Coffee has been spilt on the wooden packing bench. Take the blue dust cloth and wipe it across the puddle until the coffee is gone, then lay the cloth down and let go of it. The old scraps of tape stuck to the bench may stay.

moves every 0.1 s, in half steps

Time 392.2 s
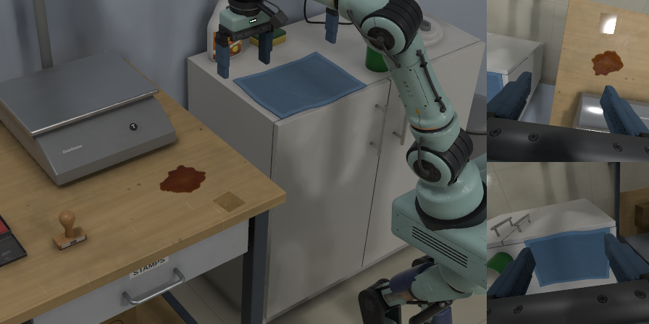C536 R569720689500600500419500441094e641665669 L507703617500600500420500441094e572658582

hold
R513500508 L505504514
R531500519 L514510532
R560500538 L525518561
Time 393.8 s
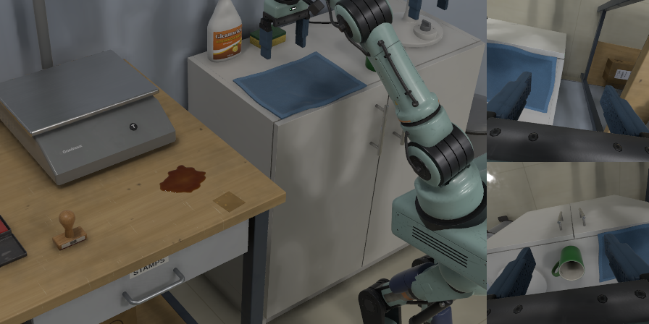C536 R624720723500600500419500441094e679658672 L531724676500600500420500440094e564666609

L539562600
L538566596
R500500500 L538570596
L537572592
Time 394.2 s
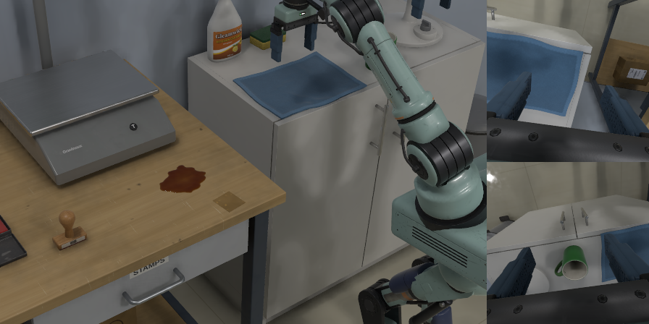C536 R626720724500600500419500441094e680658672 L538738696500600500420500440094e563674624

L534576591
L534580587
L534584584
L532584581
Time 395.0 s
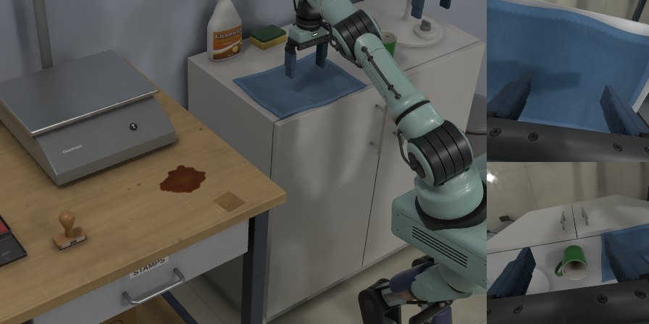C536 R626720724500600500419500441094e680658672 L549765722500600500420500440094e569699650

hold
hold
hold
hold
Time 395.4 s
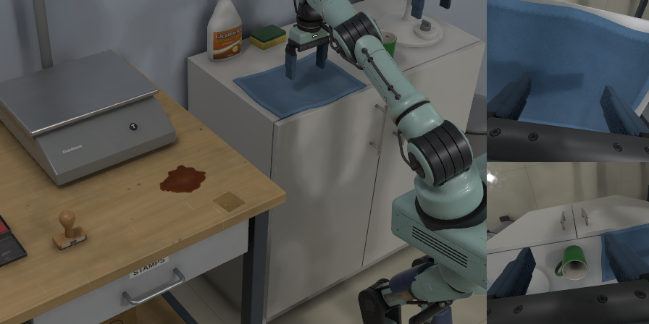C536 R626720724500600500419500441094e680658672 L549766723500600500420500441094e570701651

L500512500
L500528500
L500546500
L500554500
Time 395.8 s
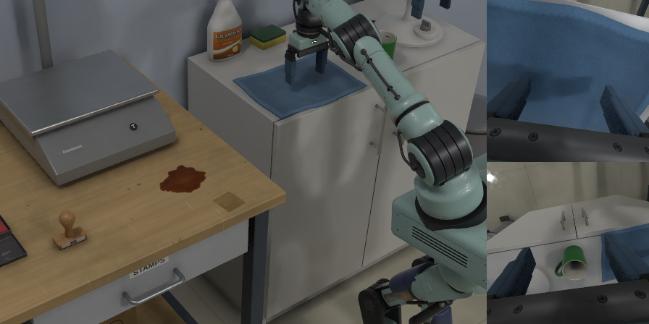C536 R626720724500600500419500441094e680658672 L549771723500600500420500440094e569703651

L500552500
L500540500
L500526500
L500516500
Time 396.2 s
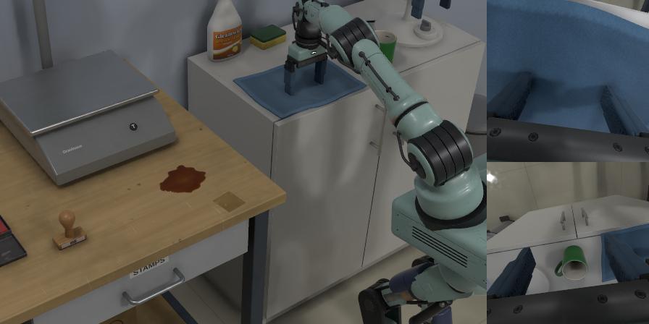C536 R626720724500600500419500441094e680658672 L549778723500600500420500441094e568705652

L500512500
hold
L500508500
hold
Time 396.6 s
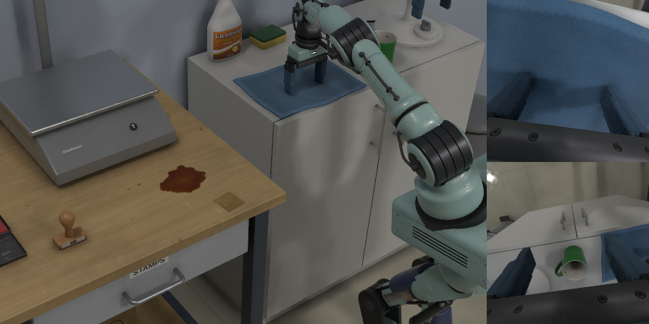C536 R626720724500600500419500441094e680658672 L549778723500600500420500440094e568705652

hold
L500506500500500500484
L502506499
L500506497500500500490
